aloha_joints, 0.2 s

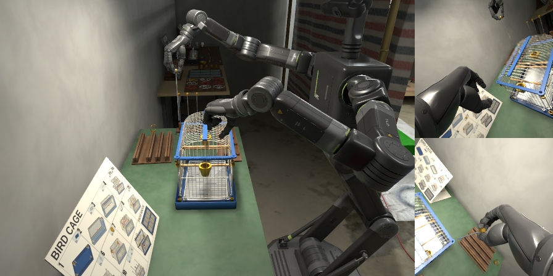R joints 100 25 -64 58 78 -80 10, 637 -146 458, 1 7 -100, 91 40 4, 7, tips 15 35 125, 24 56 125, 7 58 126, -10 43 56, -22 41 51. L joints 61 71 -38 107 96 -59 -9, 486 290 376, 26 -22 -94, -72 60 -34, 17, tips 15 -24 125, 15 -69 125, 7 -43 74, -10 -40 66, -21 -39 59. Torso joints 380. Base. Camera 507 1101 752, 0 -90 -44, -100 1 -2
[1.059, 1.241, -0.667, 1.863, 1.677, -1.024, -0.163, 0.18, 0.015, -0.024, 0.125, 0.015, -0.069, 0.125, 0.007, -0.043, 0.074, -0.010, -0.040, 0.066, -0.021, -0.039, 0.059, 1.737, 0.430, -1.116, 1.008, 1.361, -1.404, 0.167, 0.07, 0.015, 0.035, 0.125, 0.024, 0.056, 0.125, 0.007, 0.058, 0.126, -0.010, 0.043, 0.056, -0.022, 0.041, 0.051, 0.380, 0.000, 0.000, 0.000]

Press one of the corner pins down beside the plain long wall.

[1.059, 1.242, -0.667, 1.865, 1.676, -1.024, -0.162, 0.18, 0.015, -0.024, 0.125, 0.015, -0.069, 0.125, 0.007, -0.043, 0.074, -0.010, -0.041, 0.066, -0.021, -0.040, 0.059, 1.748, 0.398, -1.115, 0.933, 1.363, -1.405, 0.128, 0.00, 0.016, 0.052, 0.118, 0.022, 0.049, 0.123, 0.006, 0.048, 0.121, -0.011, 0.042, 0.056, -0.021, 0.041, 0.051, 0.380, 0.000, 0.000, 0.000]
